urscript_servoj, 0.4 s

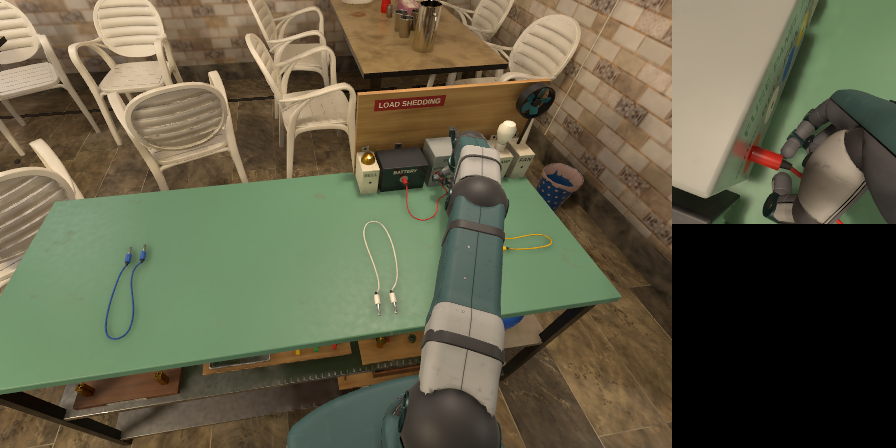R joints 33 73 40 47 82, 720 -388 41, 49 39 -78, -17 -83 -53, 8, tips 13 30 106, 18 61 108, 7 45 63. Torso joints 600. Base. Head -15 49. Camera 15 153 769, 64 -17 -75, -26 -97 0
servoj([0.5779, 1.2794, 0.7005, 0.8141, 1.4296])
rq_move(234)
set_thumb([0.013, 0.030, 0.106])
set_index([0.018, 0.061, 0.108])
set_middle([0.007, 0.045, 0.063])
set_torso([0.600])
set_base([0.000, 0.000, 0.0000])
set_head([-0.2628, 0.8484])

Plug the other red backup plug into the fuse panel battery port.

servoj([0.5816, 1.2505, 0.7574, 0.7858, 1.4261])
rq_move(254)
set_thumb([0.017, 0.036, 0.106])
set_index([0.019, 0.052, 0.108])
set_middle([0.007, 0.043, 0.074])
set_base([0.000, 0.000, 0.0001])
